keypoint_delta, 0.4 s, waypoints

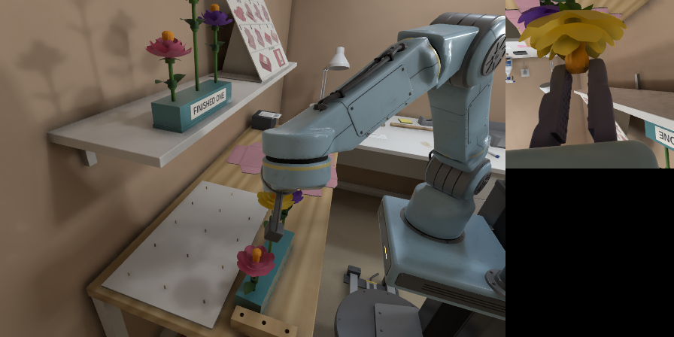R 56 285 434, -4 71 70, -99 5 -10, 15. Base. Camera 535, 3 50 87, 100 -6 0

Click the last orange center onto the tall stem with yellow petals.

R500502500510499501490500499
